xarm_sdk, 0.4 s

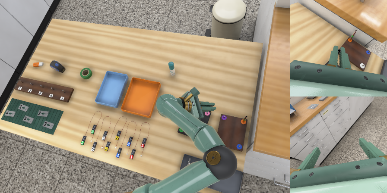R 471 -373 234, 85 14 -50, 13 -99 -6, 110. L 531 488 111, 80 -16 -57, -19 -98 0, 7. Camera 331 192 1042, -3 44 -90, 91 -35 -21
right.set_servo_cartesian([470.8, -372.5, 233.9, -172.9, -59.8, 1.2])
right.set_gripper_position(850)
left.set_servo_cartesian([530.6, 488.0, 111.1, 179.7, -55.1, -10.9])
left.set_gripper_position(53)

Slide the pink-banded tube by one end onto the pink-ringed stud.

right.set_servo_cartesian([471.2, -372.3, 233.6, -172.9, -59.8, 1.3])
left.set_servo_cartesian([522.4, 499.0, 94.0, 179.6, -55.2, -5.4])
left.set_gripper_position(0)
